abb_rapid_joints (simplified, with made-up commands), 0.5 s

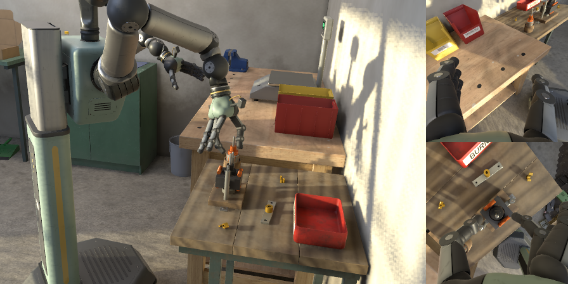R joints 21 134 -22 133 -73 11 -72, 298 -564 168, 5 -39 -92, -98 -20 3, 53, tips 0 -36 145, 23 102 129, 0 34 147, -23 98 133. L joints 50 55 -26 128 -65 8 158, 494 78 205, 29 -83 -48, -95 -19 -25, 126, tips 0 76 145, 23 -74 147, 0 -74 147, -23 -74 147. Torso joints 614. Camera -352 -1507 621, 49 79 -36, 86 -51 5
T_ROB_R: MoveAbsJ [21.2,134.5,-22.0,133.1,-73.1,11.3,-71.8], v10, fine, tool0;
T_ROB_R: g_MoveTo 52.5;
T_ROB_R: Set_thumb [0.0,-35.8,144.8];
T_ROB_R: Set_index [23.0,102.3,128.9];
T_ROB_R: Set_middle [0.0,34.5,146.9];
T_ROB_R: Set_ring [-23.0,98.3,133.0];
T_ROB_L: MoveAbsJ [49.6,55.1,-26.4,127.8,-64.7,8.4,157.7], v10, fine, tool0;
T_ROB_L: g_MoveTo 126.1;
T_ROB_L: Set_thumb [0.0,75.8,144.9];
T_ROB_L: Set_index [23.0,-74.1,146.5];
T_ROB_L: Set_middle [0.0,-74.1,146.5];
T_ROB_L: Set_ring [-23.0,-74.1,146.5];
Set_torso [613.7];

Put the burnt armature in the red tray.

T_ROB_R: MoveAbsJ [20.4,130.9,-26.0,134.2,-71.2,5.8,-70.4], v80, fine, tool0;
T_ROB_R: g_MoveTo 35.4;
T_ROB_R: Set_thumb [0.0,-27.5,144.8];
T_ROB_R: Set_index [23.0,102.4,128.8];
T_ROB_R: Set_middle [0.0,24.6,146.9];
T_ROB_R: Set_ring [-23.0,102.5,128.9];
